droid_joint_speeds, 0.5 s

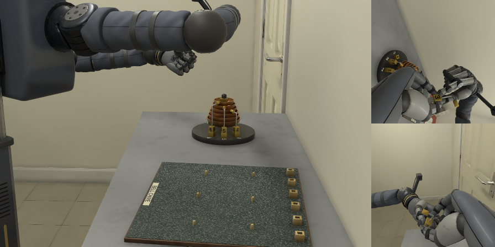R joints 124 85 -123 114 138 -38 -1, 470 -241 247, -9 72 -69, 93 31 19, 11, tips 15 28 124, 16 66 125, 7 43 73, -10 41 64, -21 39 58. L joints 58 2 -64 66 138 -53 50, 472 -226 233, -66 -63 42, -39 76 52, 3, tips 15 -34 124, 17 -57 126, 6 -45 63, -10 -42 56, -22 -42 51. Torso joints 696. Base. Camera -826 -1229 491, 76 59 -29, 61 -79 0

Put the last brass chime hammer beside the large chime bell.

[0.16, -0.04, 0.11, -0.14, -0.31, -0.39, 0.79, 0.89, 0.000, 0.000, 0.000, 0.000, 0.000, 0.000, -0.002, 0.002, 0.001, 0.000, -0.002, 0.003, 0.000, 0.000, 0.000, 0.00, 0.00, 0.00, -0.01, -0.01, 0.00, -0.02, 1.00, 0.000, 0.000, 0.000, 0.000, 0.000, 0.000, 0.000, 0.000, 0.000, 0.000, 0.000, 0.000, 0.000, 0.000, 0.000, 0.000, 0.000, 0.000, 0.000]
